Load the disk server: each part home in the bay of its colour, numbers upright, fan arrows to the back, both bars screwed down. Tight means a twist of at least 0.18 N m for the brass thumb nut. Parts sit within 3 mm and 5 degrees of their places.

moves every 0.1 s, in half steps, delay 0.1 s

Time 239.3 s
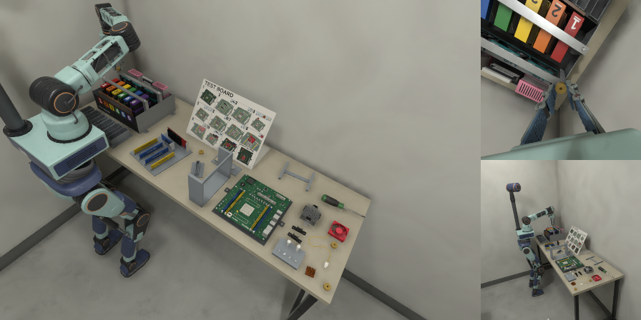C548 R351704596500600501402500481025e397628521

hold
R498500499
hold
hold
R498500499500530500500
R498500499500562500500e496494502
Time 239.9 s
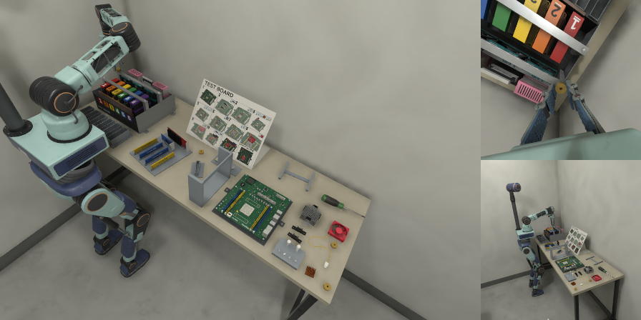C548 R351705596500600501401500484025e397629521

R500500500500586500500
R500500500500606500500e494490501
R500500500500614500500
R500500500499614502500
R500500500499616502500e493484499
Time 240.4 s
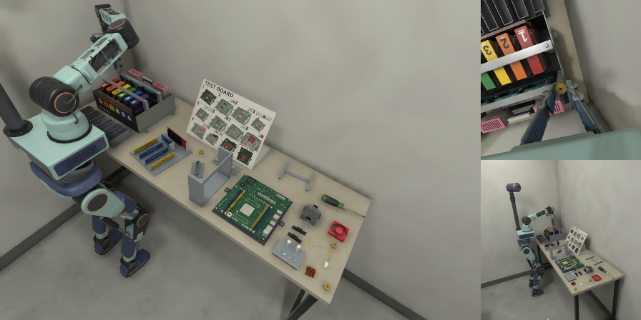C548 R351705596500600501427499568025e396626520

R500500500500616500500
R500500500500616500500e493486499
R500500500500616500500
R500500500500614500500
R500500500499614502500e490486500
